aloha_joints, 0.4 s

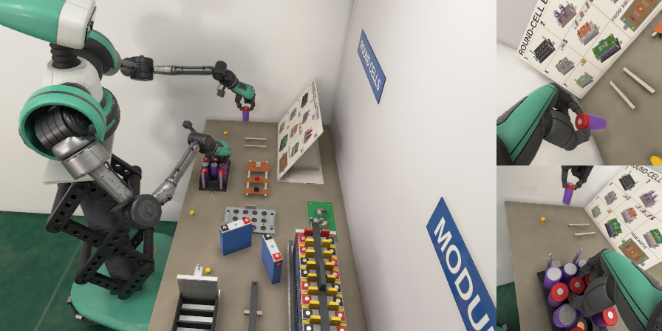R joints 30 23 -55 103 31 -61 33, 423 60 871, -13 23 -97, 87 49 0, 16, tips 16 25 124, 15 69 125, 6 44 63, -10 43 56, -22 42 51. L joints 40 46 -38 86 39 -59 3, 598 322 928, 9 25 -96, -95 31 -1, 14, tips 15 -25 124, 15 -64 126, 7 -44 65, -10 -41 58, -21 -40 52. Torso joints 337. Base. Camera 322 -1040 1785, 16 74 -65, 98 -20 1
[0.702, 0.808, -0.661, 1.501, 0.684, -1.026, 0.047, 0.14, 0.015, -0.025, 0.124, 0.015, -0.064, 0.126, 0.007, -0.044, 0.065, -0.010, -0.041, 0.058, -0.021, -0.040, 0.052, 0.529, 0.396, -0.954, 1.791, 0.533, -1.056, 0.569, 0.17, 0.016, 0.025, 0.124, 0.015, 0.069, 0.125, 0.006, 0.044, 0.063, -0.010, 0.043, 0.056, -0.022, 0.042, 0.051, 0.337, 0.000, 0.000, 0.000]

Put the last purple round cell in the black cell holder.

[0.667, 0.848, -0.678, 1.791, 0.721, -1.145, 0.066, 0.00, 0.016, -0.043, 0.120, 0.018, -0.047, 0.120, 0.007, -0.045, 0.063, -0.010, -0.041, 0.057, -0.021, -0.042, 0.050, 0.582, 0.441, -0.927, 1.854, 0.606, -1.122, 0.574, 0.30, 0.015, 0.018, 0.124, 0.015, 0.077, 0.125, 0.006, 0.044, 0.071, -0.010, 0.041, 0.064, -0.021, 0.040, 0.057, 0.337, 0.000, 0.000, 0.000]
